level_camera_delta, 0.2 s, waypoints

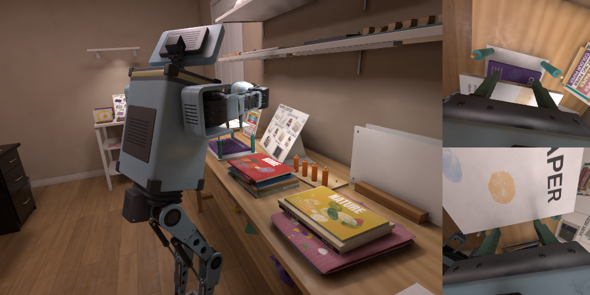R 53 353 1440, 1 100 -7, 95 1 33, 70. L -48 352 1732, -3 100 4, 95 1 33, 71. Base. Camera 535, -2 31 95, 100 7 0

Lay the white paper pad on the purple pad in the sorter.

R495497508505500501500 L507499488497502499499 B500500500
